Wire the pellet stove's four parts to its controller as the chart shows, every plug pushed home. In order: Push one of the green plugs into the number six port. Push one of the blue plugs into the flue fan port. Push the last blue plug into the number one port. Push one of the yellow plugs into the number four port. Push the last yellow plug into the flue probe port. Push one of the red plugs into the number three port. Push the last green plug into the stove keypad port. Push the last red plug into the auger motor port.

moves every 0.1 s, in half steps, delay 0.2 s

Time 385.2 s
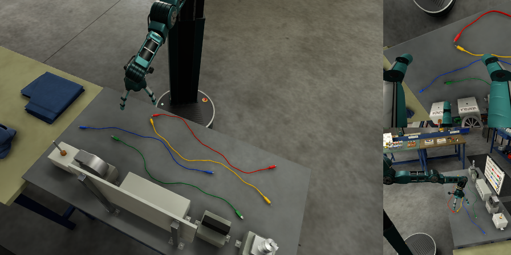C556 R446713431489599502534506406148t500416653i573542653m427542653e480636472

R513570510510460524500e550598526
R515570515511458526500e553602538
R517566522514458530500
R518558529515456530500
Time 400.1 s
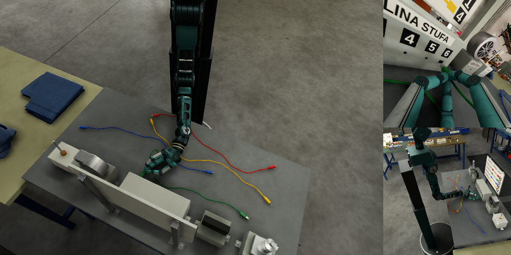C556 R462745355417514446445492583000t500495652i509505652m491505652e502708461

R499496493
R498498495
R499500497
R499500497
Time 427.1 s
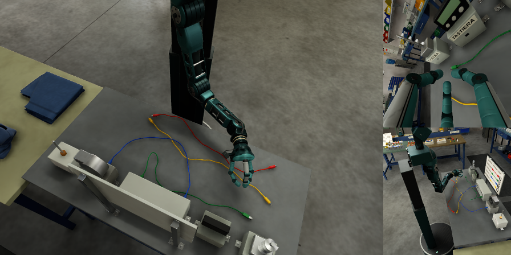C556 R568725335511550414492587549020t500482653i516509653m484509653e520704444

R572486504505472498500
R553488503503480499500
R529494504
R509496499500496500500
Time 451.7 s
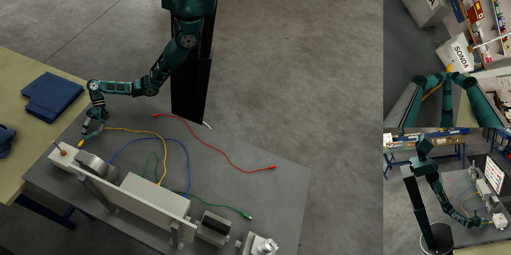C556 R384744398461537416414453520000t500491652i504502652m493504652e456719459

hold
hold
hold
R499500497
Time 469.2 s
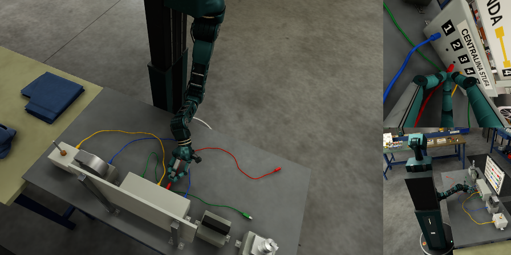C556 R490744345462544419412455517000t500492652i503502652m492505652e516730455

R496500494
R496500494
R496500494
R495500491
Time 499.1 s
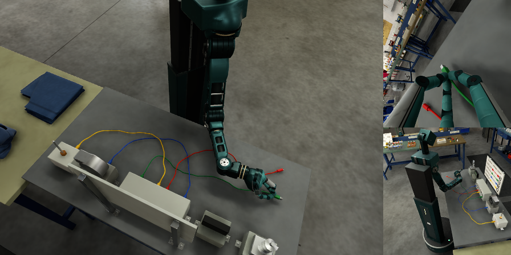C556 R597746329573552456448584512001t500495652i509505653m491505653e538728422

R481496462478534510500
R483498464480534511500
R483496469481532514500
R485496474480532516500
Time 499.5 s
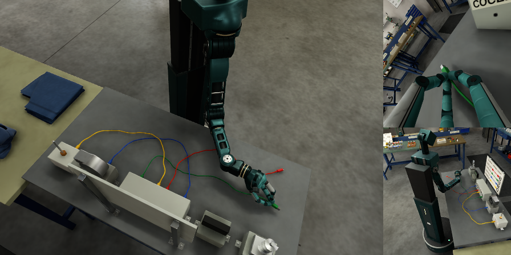C556 R593745321557548434445583512001t500495652i509505653m491505653e539729426

R483496480482534516500
R483496484484534517500
R481492488485534520500
R478494491489534521500
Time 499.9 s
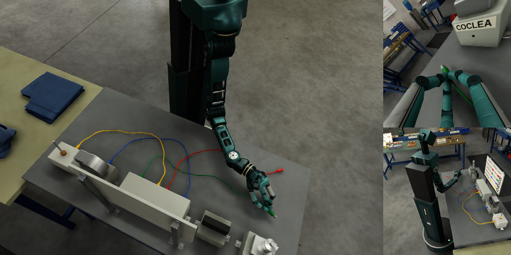C556 R589744315534544417439578516001t500495652i509505653m491505653e540730429

R476494494491532522500
R475494494491532522500
R474494495492532525500
R472496495495532526500
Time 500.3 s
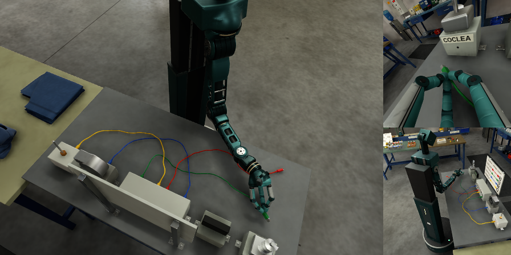C556 R584743314508541409432569525001t500495652i509505653m491505653e542730431

R470496494495532526500
R470496494497530527500
R470496494499528528500
R469496496503528529500
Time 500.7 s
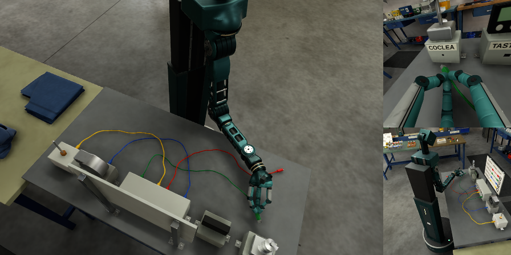C556 R577742312480536409427557539001t500495652i509505653m491505653e545730430

R468498499505528530500
R467496501505528530500
R464498504507528529500
R463498506507528529500
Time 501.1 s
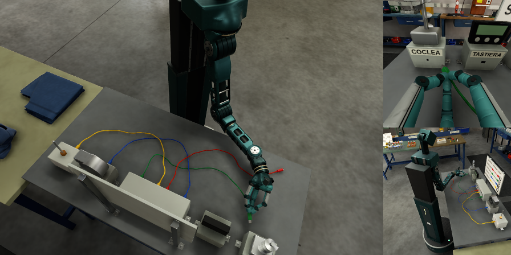C556 R570741312456531416426540554001t500495652i509505653m491505653e548728427

R459502509509526530500
R458502513512524529500
R453506513514524528500
R453510513514524528500
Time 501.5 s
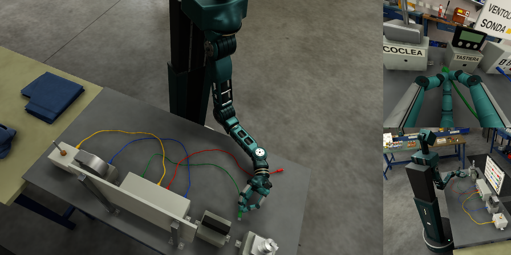C556 R561741314435525428431521569001t500495652i509505653m491505653e551727424

R455512509513520525500
R458512506512516523500
R464514504512512518500
R470514505509510515500
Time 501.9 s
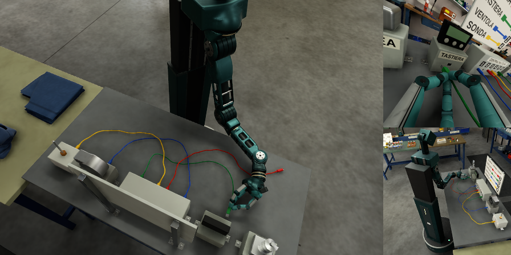C556 R551743317422518440440502580001t500495652i509505653m491505653e551726421

R474512504506508511500
R480510502505506509500
hold
hold
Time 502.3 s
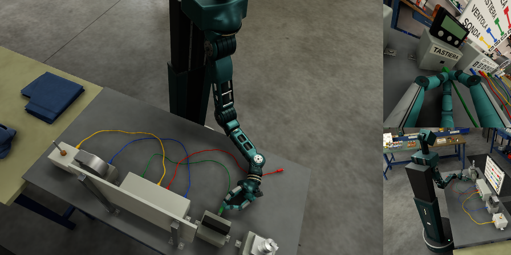C556 R545746317417514446445493583001t500495652i509505653m491505653e551725420

R500500500500500500500
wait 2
R499496497500498500500
R498494495500494500500
R497494492500492500500
R497496492500492500500
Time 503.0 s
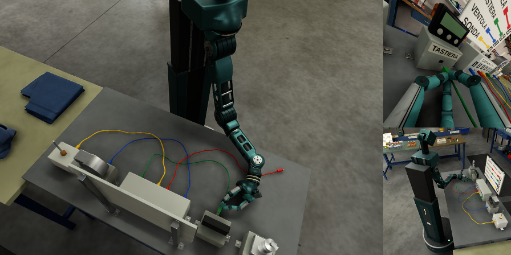C556 R545745317417513446444492583001t500495652i509505653m491505653e551726420

hold
R499500497
R500500496
R498500495
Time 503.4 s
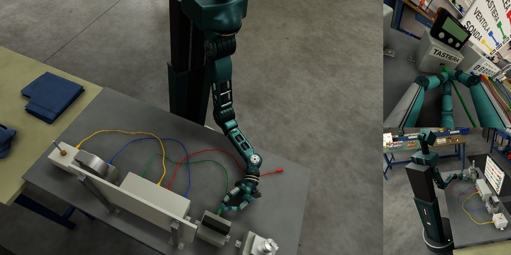C556 R544745316420513442441492580001t500495652i509505653m491505653e550726421

R498500495
R495504496
R495508496
R495510496
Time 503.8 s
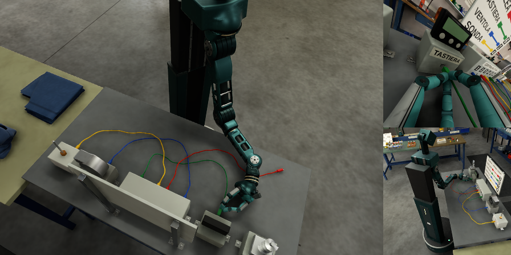C556 R544745315420513442441492580001t500495652i509505653m491505653e550726420

R495508491
R496506490
R495504487
R495502487
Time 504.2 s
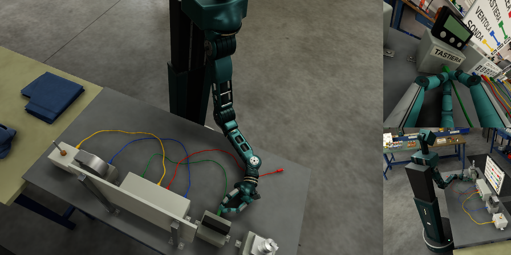C556 R543746314419513442441492580001t500495652i510506653m491505653e550725419

hold
R495502491
hold
hold
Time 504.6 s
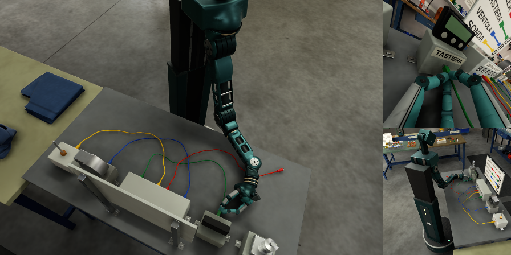C556 R543746313419513442441492580001t500495652i510506653m491505653e550725418

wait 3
R493502486
R491502481
R490502478
R489502476
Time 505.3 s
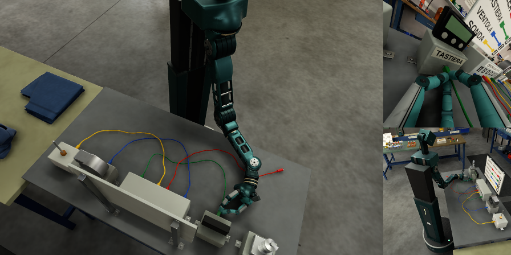C556 R543746312419513442441492581001t500497651i510506653m490506653e550725417

R489502480
hold
hold
R496500494t500500499i492495497m508495496
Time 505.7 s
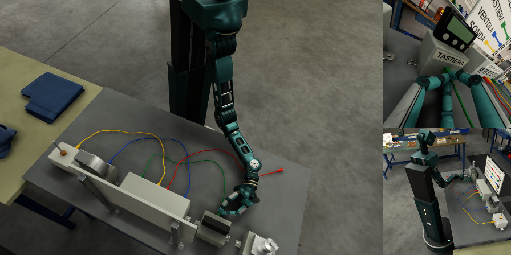C556 R543746311419513443441492581001t500498650i511506653m490506653e551724416

R501498503t500496501i495497498m504498497
R508498508t500491502i500500499m500500499
R513494510i500500499
R519490510t500490502i504502500m495503500
R523484512t500496500i502501500m497502500
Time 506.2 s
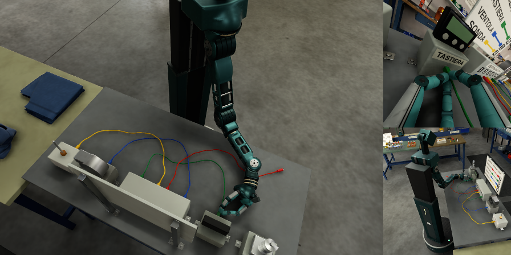C556 R543746312419514442441492580004t500492652i510506652m490506652e550725418

R522480509t500494500i505503500m494503500
R515478506t500496500
R508476506
R508476508
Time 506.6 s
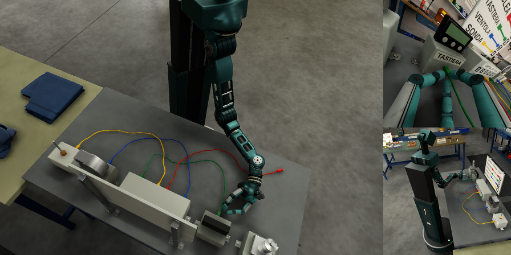C556 R548743314420513442441492580015t500484652i513508652m486508652e552725419

R505484504
hold
hold
hold
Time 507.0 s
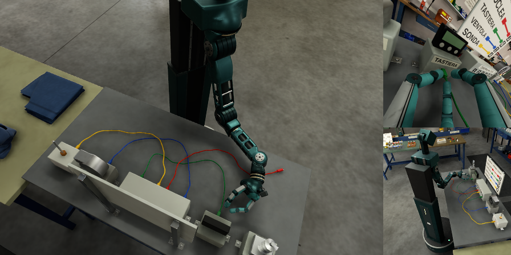C556 R549739315420513442441492580020t500482653i516509652m484509652e552725420

R500494500
R499482502e499484502
R499466502e499466502
R500454500e499454502
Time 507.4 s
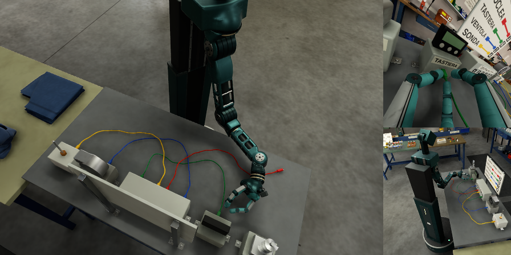C556 R549738315420513442441492580020t500482653i516509652m484509652e552725420

R500458500e500456500
R500470500e500466500
Re499482502
hold
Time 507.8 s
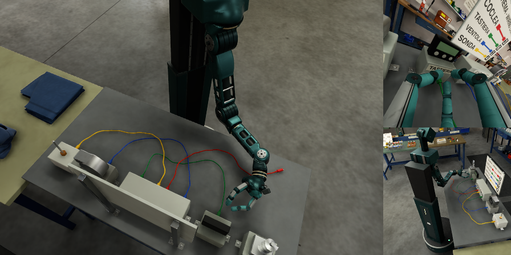C556 R549730315420513442441492580020t500482653i516509652m484509652e552716420

hold
hold
R500498500
R504498500498498499500t500498499i502501500m498501500
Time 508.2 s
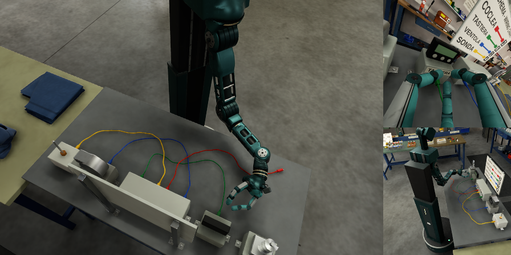C556 R549729315420513442441492580020t500482653i516509652m484509652e552715420

R514500502495492502500
R524502504493486506500t500498500
R534504508491480507500
R538504507490474509500
R540506508490466509500
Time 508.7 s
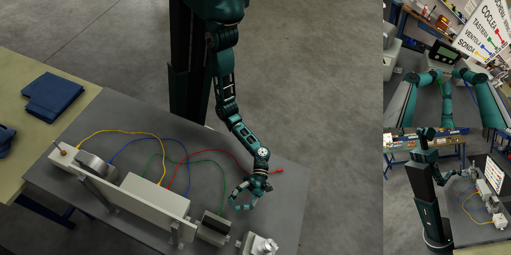C556 R552729315423510436436494576024t500480652i517510652m482510652e551716423

R537510509492462509500
R532510511494460508500
R529512512496460509500
R527512514497460507500
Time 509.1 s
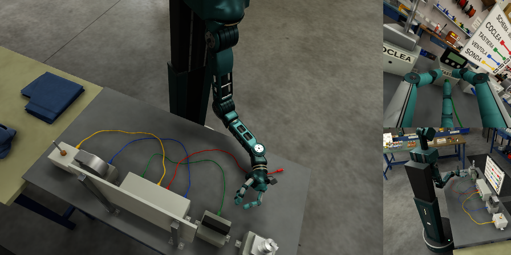C556 R561730317440501420420494560024t500480653i517510652m482510652e546719430

R525512513499460508500
R524512515499460506500
R526510515499458506500
R529508519499458506500
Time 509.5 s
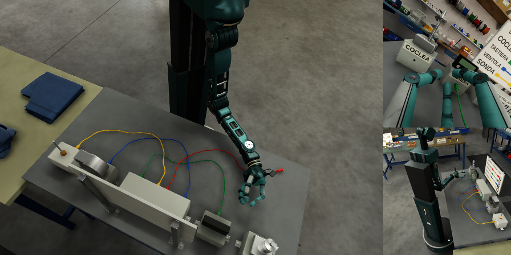C556 R567733319465497406407490535024t500480653i517510652m482510652e540721438

R532508522501458507500
R536506524501460507500
R536504524499460506500
R537502526499460508500
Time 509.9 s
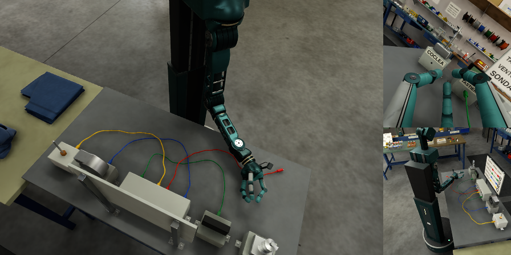C556 R574735323494497400401485507024t500480653i517510652m482510652e537722443

R536502528500460511500
R538504529503460514500
R536506528504462517500
R535510530506464518500
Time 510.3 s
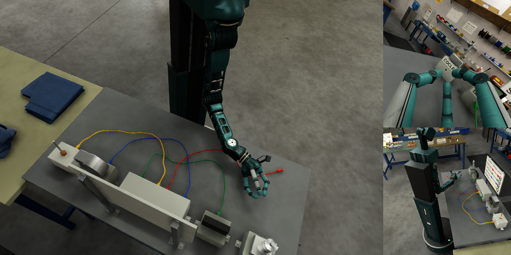C556 R582735329522497402404479480024t500480653i517510652m482510652e536722444

R533512529505464519500
R531514530508466523500
R526514531510466524500
R523516532510468524500
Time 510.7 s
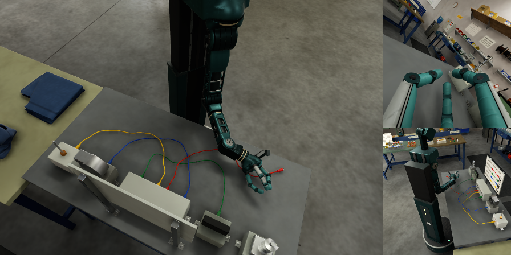C556 R590737335546504411416468455024t500480653i517510652m482510652e536722443

R522514531510468524500
R523510532510468524500
R523508534510468522500
R524506536510466522500
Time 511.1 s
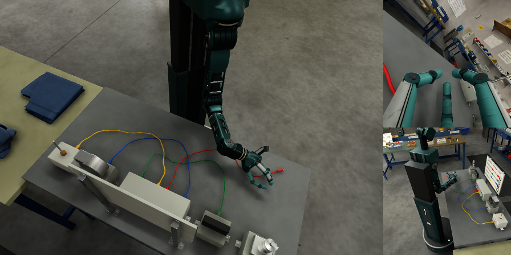C556 R595741342562519424435459436024t500480653i517510652m482510652e537722439

R524504536510466522500
R521502537510466522500
R521504537510466522500
R519504536510468522500
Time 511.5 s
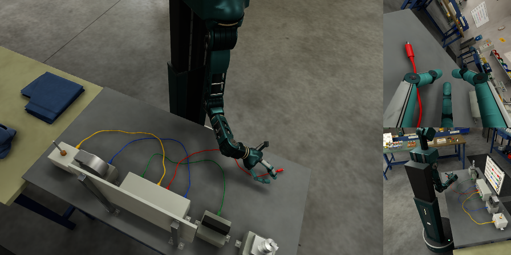C556 R600743350574535442459455421024t500480653i517510652m482510652e538721433

R516506533508472521500
R512506527506478516500
R509506519506484511500
R504504510504490506500
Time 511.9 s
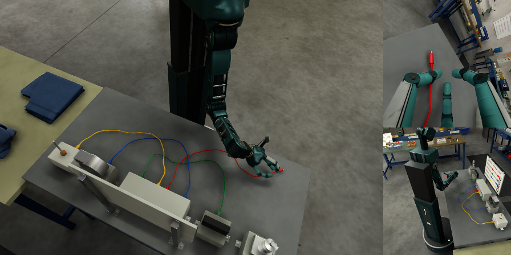C556 R604744358578549461483456412024t500480653i517510652m482510652e540719427

R503500503501496503500
hold
hold
R506510496
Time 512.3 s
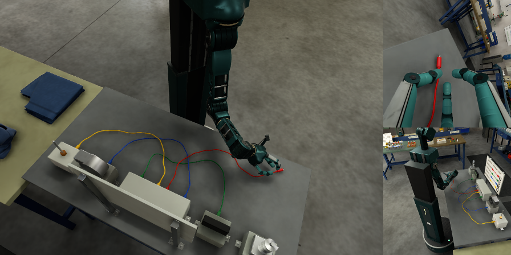C556 R605745360578553467490458410024t500480653i517510652m482510652e541719426

R511520494500502500500
R513524495
R510522496
R506520496
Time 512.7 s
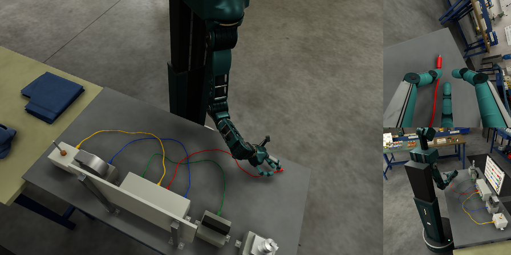C556 R606747359578553466489458410024t500480653i517510652m482510652e542719426

R503518497t500503500i498499500m502499500
R502514501t500505500i497498500m504498500
R500510500t500505500
R500510500t500505500i496498500m504498500
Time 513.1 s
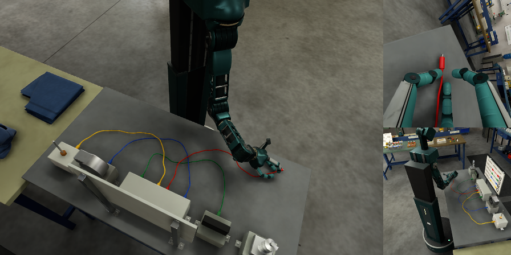C556 R608751359578553466489458410022t500481652i517510652m483510652e542719425

R500510500t500505500i496498500m503498500
R502512501t500504500m503498500
R501512503t500504500i496498500m503498501
Rt500504500i496498500
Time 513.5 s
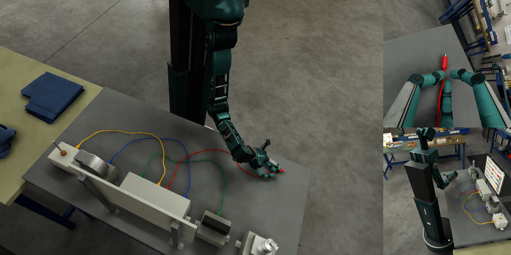C556 R608752358578552465489457410010t500488652i513507652m488507652e542719425

R501512503t500504500i496498500m502499501
Rt500505500i496498500m503498500
Rt500500499i496498500m504498500
Rt500500499i496498500m499500500
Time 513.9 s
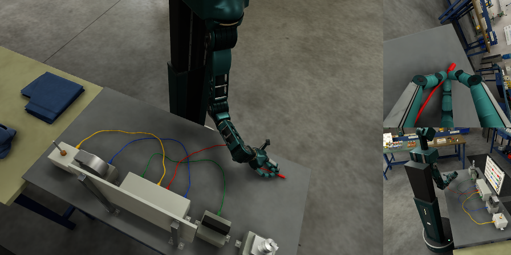C556 R608752358578552465489457411002t500491653i509505652m491505652e542719425

R502510501i495497500
R499502502i495497499
R499494502i494496499
R500480500t500506497i491495494m507496496
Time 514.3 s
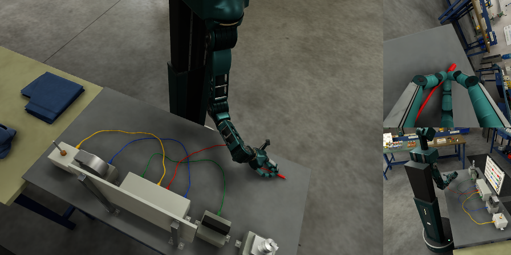C556 R608752358578552465489457410001t500491652i507504654m492505652e542719425

R500468500t500518490i478487482m521488485
R500474500t500523486i473484476m527484479
Rt500516491i480489485m519489487
Rt500514492i483490487m517490489
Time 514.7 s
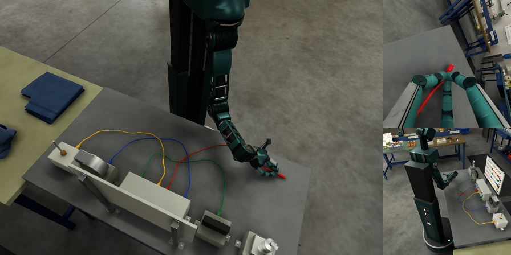C556 R608748359578553466489458410000t500492652i503502652m492504651e542719425

hold
hold
hold
hold
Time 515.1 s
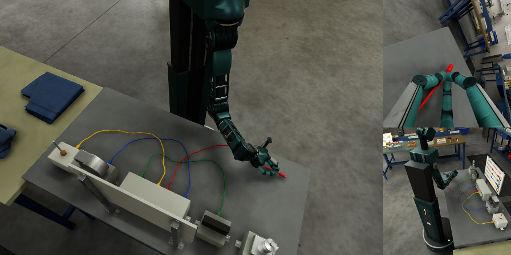C556 R608748359578553466489458410000t500491652i503502652m492504652e542719425

hold
hold
R499492493498506499500
R497486486498512499500
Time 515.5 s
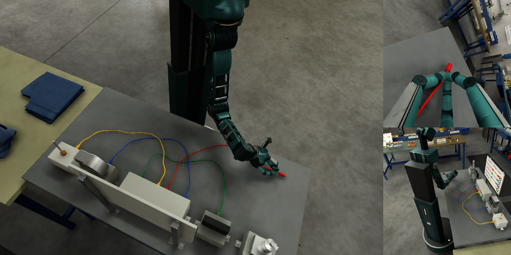C556 R608748359578553466489458410000t500491652i503502652m492504652e542719425

R496488479497518501500
R496496474497522501500
R494500467497528501500
R493500460496534500500
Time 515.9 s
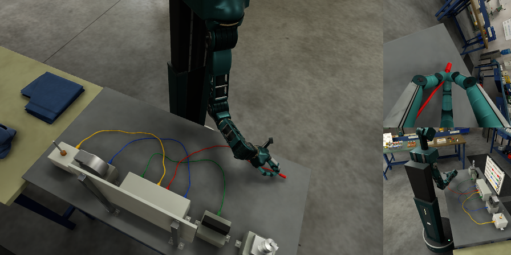C556 R607746355574553458481456412000t500491652i503502652m492504652e542719426

R491500455496538500500
R491502455496540500500
R489502454496540500500
R488500456496540500500
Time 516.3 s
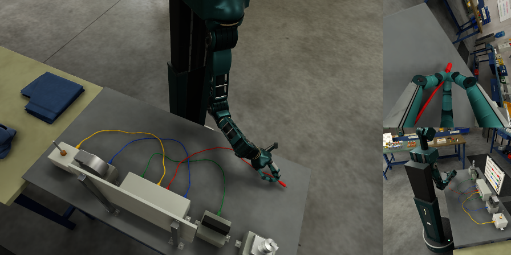C556 R605746346561552440461454420000t500491652i503502652m492504652e542719428

R487500453496540500500
R487500453494540499500
R487500453494540499500
R486502455496540500500t500517490i479488484m520488486
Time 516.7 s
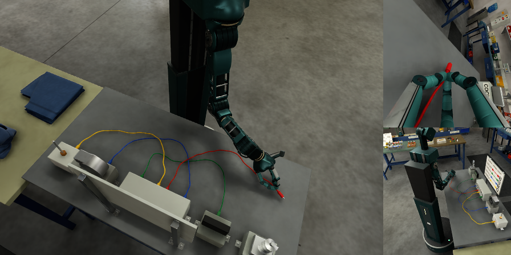C556 R602746336542550424441452436000t500491652i503502652m492504652e543719429

R485500454494540499500t500516491i480489485m519489487
R483502454494540498500t500514492i483490487m516490489
R481500453494540498500t500517490i479488484m520488486
R481500453494538498500t500516491i480489485m519489487
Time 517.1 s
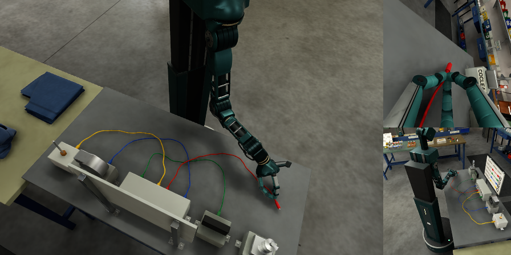C556 R599746326519546413425450457000t500491652i503502652m493504652e546719427

R481500453494538498500t500517490i479488484m520488486
R481500453494540498500t500514492i483490487m516490489
R478498454494540498500t500517490i479488484m520488486
R478498456493538497500t500520488i476486480m523487482
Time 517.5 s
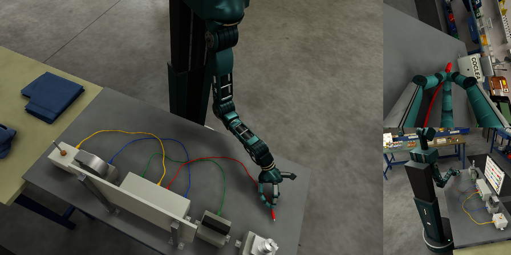C556 R594746316495543410415450481000t500491652i503502652m493504652e550716422

R480496461493534497500t500523486i473484477m526485479
R481494468494528498500t500520488i476486480m523487482
R485492474497522497500t500519489i477487482m522487484
R487492479497518497500t500514492i483490487m516491489
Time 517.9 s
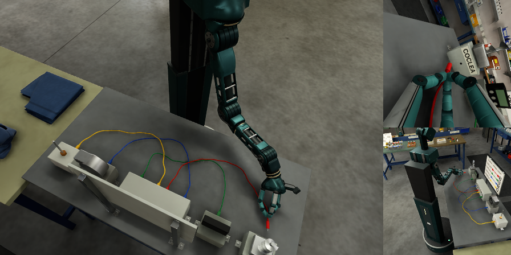C556 R589746308473539412413452506000t500492652i503502652m493504651e555713415

R491492485497514497500
R492494488496512498500
R496496494
hold
